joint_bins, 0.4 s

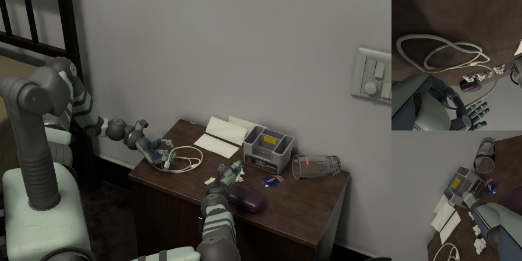R joints 105 13 58 98 -14 14 41, 506 185 142, -15 99 7, 87 16 -47, 25, tips 46 87 63, 22 121 81, 4 129 86, -15 122 82. L joints 153 64 -41 112 -62 -28 113, 436 343 76, 79 -47 39, -5 58 81, 0, tips 15 -31 91, 17 -42 92, 5 -37 57, -8 -35 50. Torso joints 252. Camera 101 -938 1171, 24 76 -61, 95 -30 0

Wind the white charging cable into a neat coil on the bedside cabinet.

128 128 128 128 128 128 128 78 128 128 128 128 128 128 128 128 128 128 128 128 116 138 132 126 110 137 146 0 128 128 128 128 128 128 128 128 128 128 128 128 129
